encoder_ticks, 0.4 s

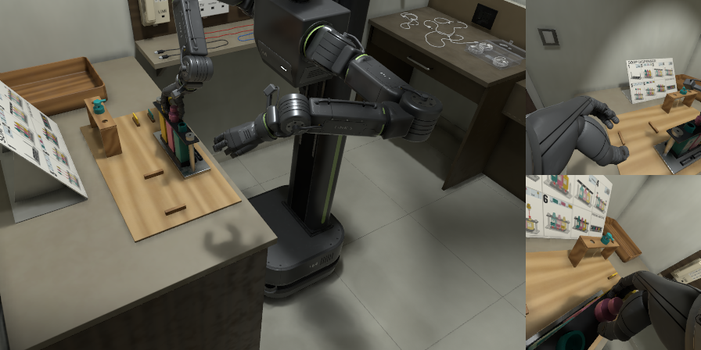R joints 122 -7 -132 97 107 -81 154, 460 -21 965, -1 -1 -100, 36 -93 1, 37, tips 11 13 105, 20 63 105, 5 63 106, -8 35 48, -18 34 44. L joints 123 97 -118 122 105 -45 34, 441 297 1060, 0 -65 -76, -100 -1 0, 36, tips 12 -15 104, 20 -63 106, 5 -63 106, -9 -34 56, -18 -33 50. Torso joints 718. Base. Camera 818 1045 1698, -41 -63 -66, -86 51 4
3441,1971,551,3153,3267,1130,3803,37,11,13,105,20,63,105,5,63,106,-8,35,48,-18,34,44,3442,3154,703,3437,3246,1537,2440,36,12,-15,104,20,-63,106,5,-63,106,-9,-34,56,-18,-33,50,718,0,0,2048

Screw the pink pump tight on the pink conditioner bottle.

3464,2070,574,3337,2983,1243,3627,45,12,11,105,20,67,105,5,68,106,-8,33,54,-18,33,49,3443,3154,704,3438,3246,1536,2441,36,13,-14,105,20,-63,106,5,-64,105,-9,-34,56,-18,-33,50,718,0,0,2048
